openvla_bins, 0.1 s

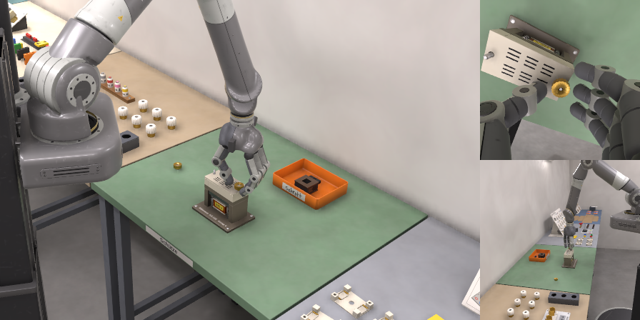R -3 55 1816, -4 86 52, 91 24 -33, 34, tips 0 -29 175, 30 26 178, 0 28 178, -30 26 178. Base. Camera 1123, 4 -85 -52

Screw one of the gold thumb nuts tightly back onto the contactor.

128 128 128 130 90 105 56 128 128 128 128 128 128 128 128 128 128 128 128 128 128 128
